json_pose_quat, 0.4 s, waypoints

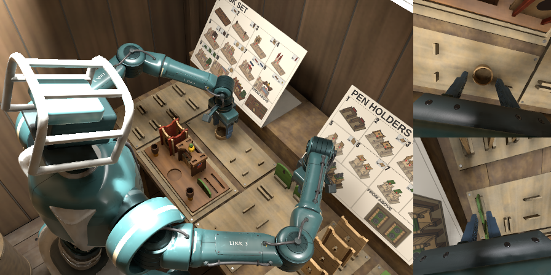R 548 -303 86, -1 0 -100, -99 10 1, 20. L 545 64 42, 0 0 -100, 11 99 0, 62. Base. Camera -95 -573 1191, 40 45 -80, 74 -67 -1
{"right": {"position": [0.548, -0.303, 0.086], "rotation": [0.003, 0.671, -0.742, -0.002], "gripper": 0.020}, "left": {"position": [0.545, 0.064, 0.042], "rotation": [0.001, -0.054, -0.999, 0.000], "gripper": 0.062}, "base": [0.000, 0.000, 0.000]}

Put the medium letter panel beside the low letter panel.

{"right": {"position": [0.551, -0.304, 0.063], "rotation": [-0.002, 0.671, -0.742, -0.001]}}
